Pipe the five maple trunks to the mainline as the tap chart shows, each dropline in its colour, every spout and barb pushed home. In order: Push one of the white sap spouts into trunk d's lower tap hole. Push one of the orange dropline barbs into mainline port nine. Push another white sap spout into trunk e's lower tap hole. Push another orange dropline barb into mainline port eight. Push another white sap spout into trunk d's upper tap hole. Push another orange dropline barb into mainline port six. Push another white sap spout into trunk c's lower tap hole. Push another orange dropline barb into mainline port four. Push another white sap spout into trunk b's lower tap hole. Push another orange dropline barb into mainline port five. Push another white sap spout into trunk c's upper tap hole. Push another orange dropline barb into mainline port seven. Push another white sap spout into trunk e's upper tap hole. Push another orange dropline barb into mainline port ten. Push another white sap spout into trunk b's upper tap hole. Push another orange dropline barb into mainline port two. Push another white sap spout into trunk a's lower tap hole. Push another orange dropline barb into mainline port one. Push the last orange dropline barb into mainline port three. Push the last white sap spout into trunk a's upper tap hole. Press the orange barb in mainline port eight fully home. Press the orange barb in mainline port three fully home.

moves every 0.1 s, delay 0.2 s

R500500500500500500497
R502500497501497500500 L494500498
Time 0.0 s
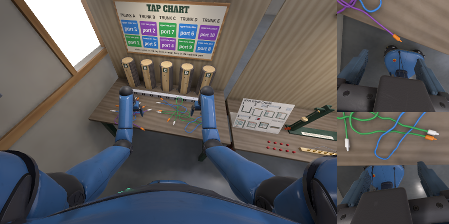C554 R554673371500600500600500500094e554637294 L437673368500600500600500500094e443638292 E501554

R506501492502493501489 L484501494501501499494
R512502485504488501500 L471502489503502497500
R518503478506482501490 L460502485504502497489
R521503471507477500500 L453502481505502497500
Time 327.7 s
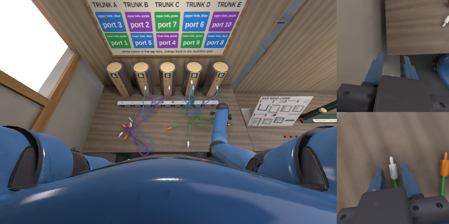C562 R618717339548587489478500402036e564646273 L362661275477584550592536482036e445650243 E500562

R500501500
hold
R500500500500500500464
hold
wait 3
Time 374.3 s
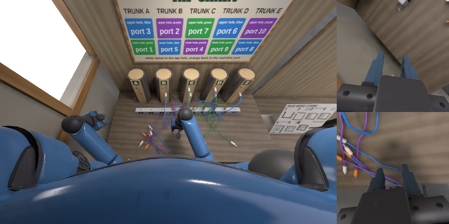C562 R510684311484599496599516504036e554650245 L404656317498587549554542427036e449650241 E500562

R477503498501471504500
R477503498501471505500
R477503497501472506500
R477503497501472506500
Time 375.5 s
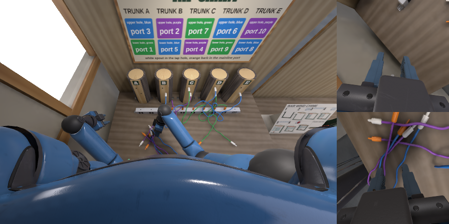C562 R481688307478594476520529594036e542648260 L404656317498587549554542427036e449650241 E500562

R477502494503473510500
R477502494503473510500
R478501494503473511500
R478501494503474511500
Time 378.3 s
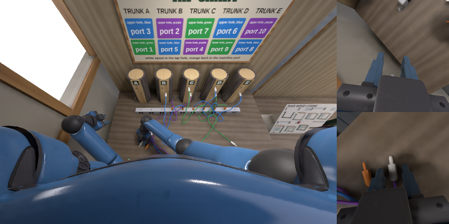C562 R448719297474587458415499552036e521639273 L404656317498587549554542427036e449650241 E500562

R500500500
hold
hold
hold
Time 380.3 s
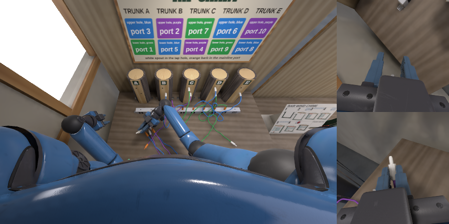C562 R454670305431544442435499576014e538645271 L404656317498587549554542427036e449650241 E500562

R507446505494506508500
R505446504494505508500
R504445503494504508500
R504445502495503508500
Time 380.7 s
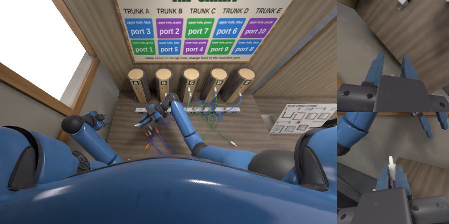C562 R458647307421531447444499583014e541646269 L404656317498587549554542427036e449650241 E500562

R503445502495502508500
R502445502495501508500
R502445502495500507500
R502447501496499507500
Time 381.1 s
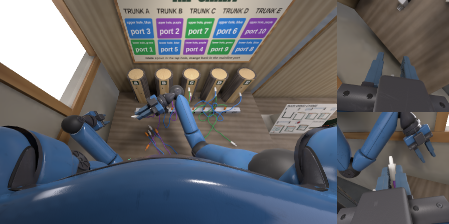C562 R460623308416518449449500586014e541645273 L404656317498587549554542427036e449650241 E500562

R502450501496500507500
R501454501496500506500
R501466500498500505500
R501478500499500503500
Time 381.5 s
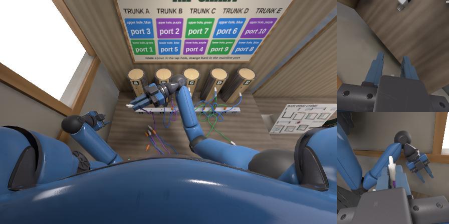C562 R461599309414506449449500586014e538642280 L404656317498587549554542427036e449650241 E500562

R501489500499500502500
hold
R500500500
hold
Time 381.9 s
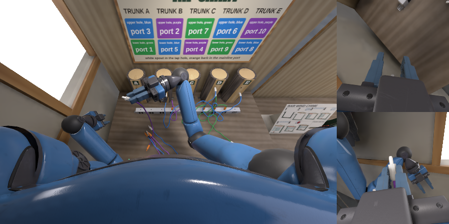C562 R461589309414500448448500586014e537640284 L404656317498587549554542427036e449650241 E500562

hold
hold
R500490499
R500478499
R500465500
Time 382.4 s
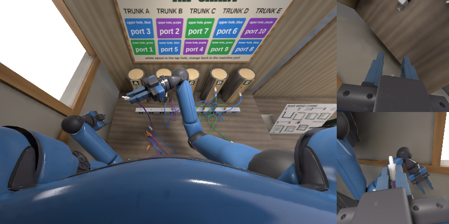C562 R461589309414500448448500586014e537640284 L404656317498587549554542427036e449650241 E500562

R500455500
R500450500
R500448500
R500448499
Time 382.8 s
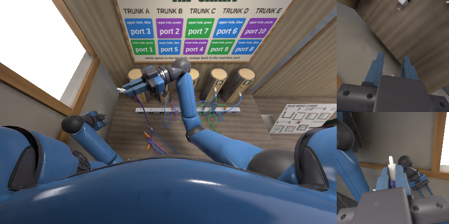C562 R461574309414500448448500586014e533635292 L404656317498587549554542427036e449650241 E500562

R500448499
R501451499
R501456500
R500468500
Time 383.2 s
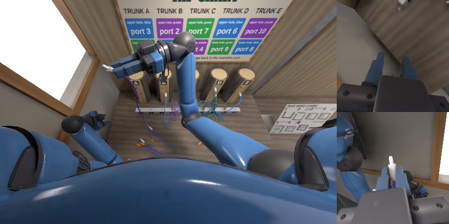C562 R461552309414501448448500586014e527622305 L404656317498587549554542427036e449650241 E500562

R500479500
R500490500
R500497499
hold
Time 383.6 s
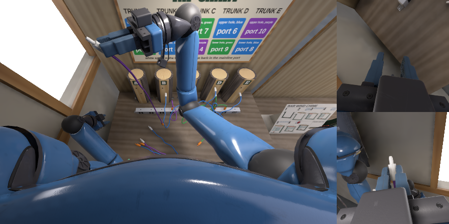C562 R461537309414500448448500586014e523611313 L404656317498587549554542427036e449650241 E500562

hold
hold
hold
hold
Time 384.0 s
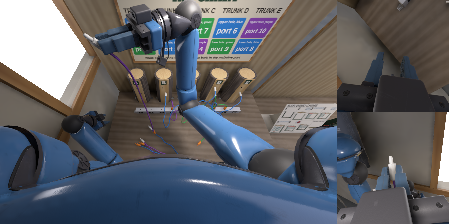C562 R461536309414500449449500586014e523611314 L404656317498587549554542427036e449650241 E500562

hold
hold
hold
hold
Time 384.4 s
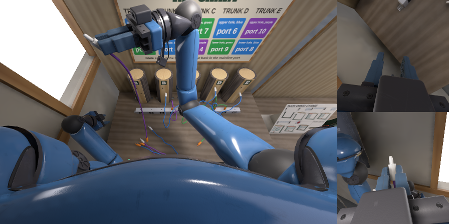C562 R461536309414500448448500586014e523611314 L404656317498587549554542427036e449650241 E500562

hold
hold
hold
hold
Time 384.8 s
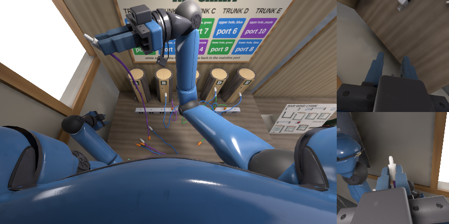C562 R461536309414500449449500586014e523611314 L404656317498587549554542427036e449650241 E500562

hold
hold
hold
hold
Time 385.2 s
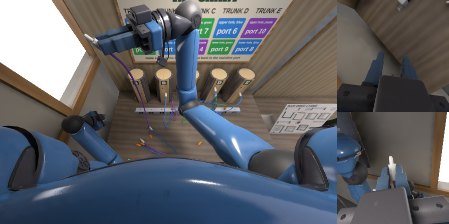C562 R461536309414500449449500586014e523611314 L404656317498587549554542427036e449650241 E500562

hold
hold
hold
hold
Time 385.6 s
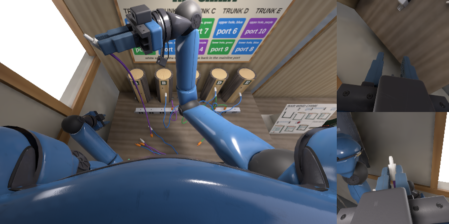C562 R461536309414500449449500586014e523611314 L404656317498587549554542427036e449650241 E500562

hold
hold
hold
hold
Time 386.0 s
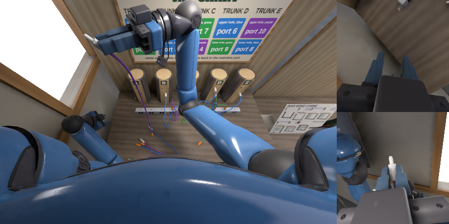C562 R461536309414500449449500586014e523611314 L404656317498587549554542427036e449650241 E500562

hold
hold
hold
hold
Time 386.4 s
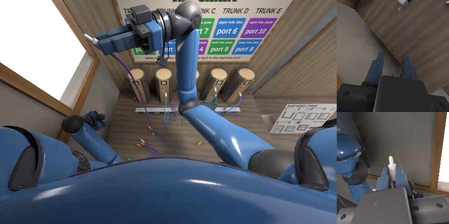C562 R461536309414500449449500586014e523611314 L404656317498587549554542427036e449650241 E500562

hold
hold
hold
hold
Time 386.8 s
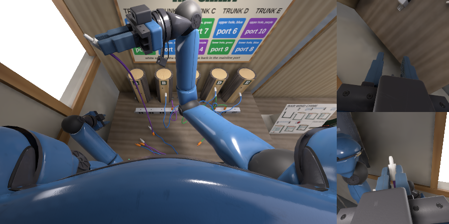C562 R461536309414500449449500586014e523611314 L404656317498587549554542427036e449650241 E500562

hold
hold
hold
hold
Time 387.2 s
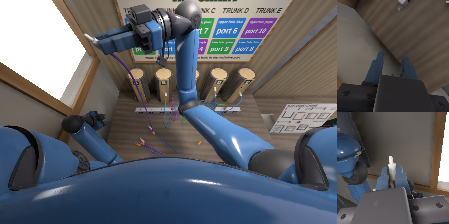C562 R461536309414500449449500586014e523611314 L404656317498587549554542427036e449650241 E500562

hold
hold
hold
hold
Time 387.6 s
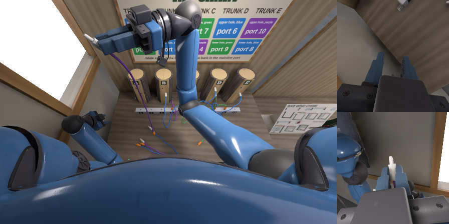C562 R461536309414500449449500586014e523611314 L404656317498587549554542427036e449650241 E500562

hold
hold
hold
hold
hold
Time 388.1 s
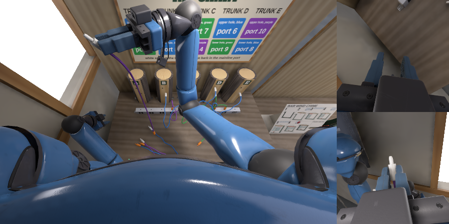C562 R461536309414500449449500586014e523611314 L404656317498587549554542427036e449650241 E500562

R500516500
R500534500
R501540500499499500500
R501541499
R500551500
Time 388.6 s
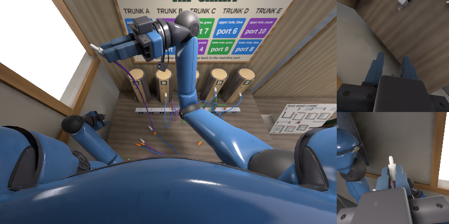C562 R461541309414500449449500586014e525617310 L404656317498587549554542427036e449650241 E500562

R500552499
R500510499
R500469500
R500483500
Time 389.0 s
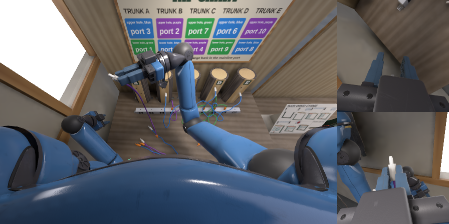C562 R461565309415499448448500585014e530630297 L404656317498587549554542427036e449650241 E500562

R499513500
R500494500
R501464500
R501483499
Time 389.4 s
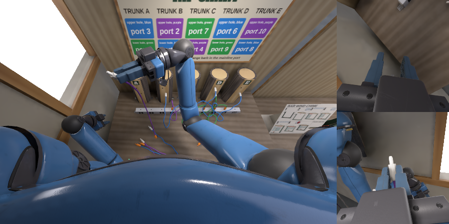C562 R461561309415500448448500585014e530628300 L404656317498587549554542427036e449650240 E500562

R500513500
R500494500
R500464500
R500483499
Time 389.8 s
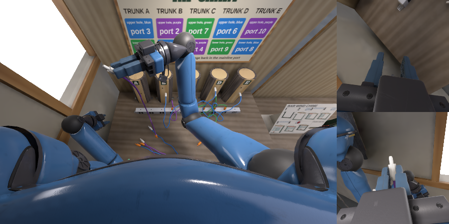C562 R461556309415500448448500585014e528625303 L404656317498587549554542427036e449650241 E500562

R500513499
R500494500
R500464500
R500483499
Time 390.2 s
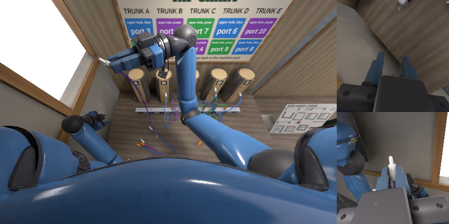C562 R461551309415500448448500585014e527622306 L404656317498587549554542427036e449650240 E500562

R500513500
R500494500
R501464500
R500483499
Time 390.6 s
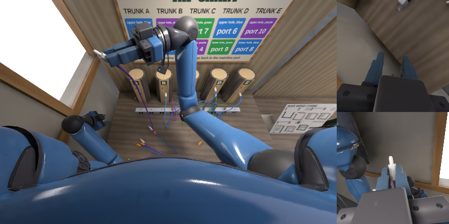C562 R461545309415500448448500585014e525618309 L404656317498587549554542427036e449650241 E500562

R500513500
R500494500
R500463499
R500473499
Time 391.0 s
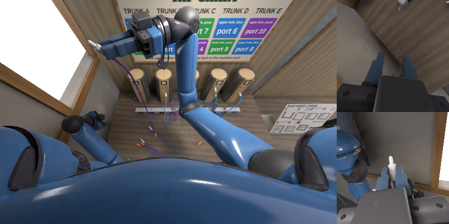C562 R461541309415500448448500585014e524614311 L404656317498587549554542427036e449650241 E500562

R500499500
R500506500
hold
hold
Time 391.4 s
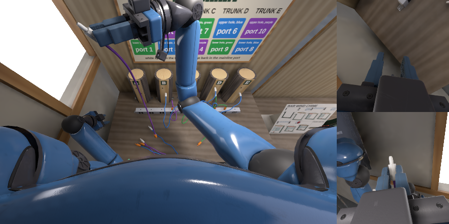C562 R461532309415500448448500585014e522608316 L404656317498587549554542427036e449650241 E500562

hold
hold
hold
hold
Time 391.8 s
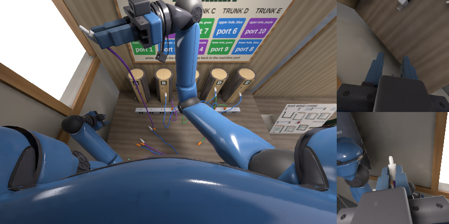C562 R461533309415500448448500585014e522608315 L404656317498587549554542427036e449650241 E500562

hold
hold
hold
hold
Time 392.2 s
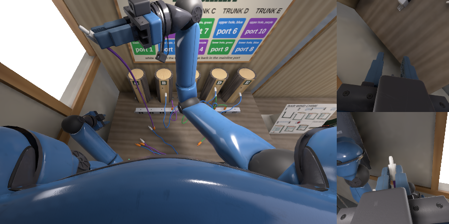C562 R461533309415500448448500585014e522608315 L404656317498587549554542427036e449650241 E500562

hold
hold
hold
hold
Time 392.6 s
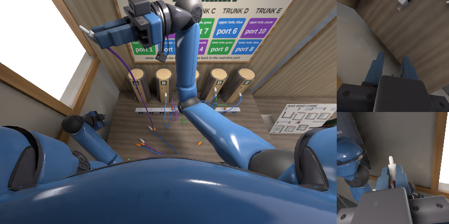C562 R461533309415500448448500585014e522608315 L404656317498587549554542427036e449650241 E500562

hold
hold
hold
hold
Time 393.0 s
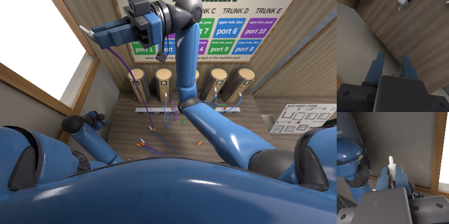C562 R461533309415500448448500585014e522608315 L404656317498587549554542427036e449650241 E500562

hold
hold
hold
hold
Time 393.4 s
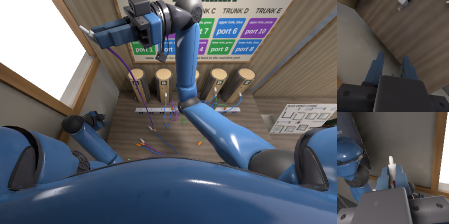C562 R461533309415500448448500585014e522608315 L404656317498587549554542427036e449650241 E500562

hold
hold
hold
hold
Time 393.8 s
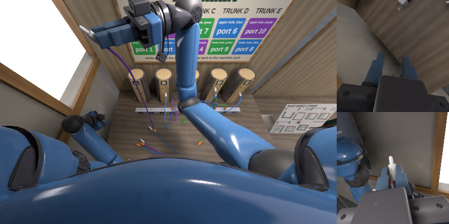C562 R461533309415500448448500585014e522608315 L404656317498587549554542427036e449650241 E500562

hold
hold
R511503499501502497500
R524505499502504494500
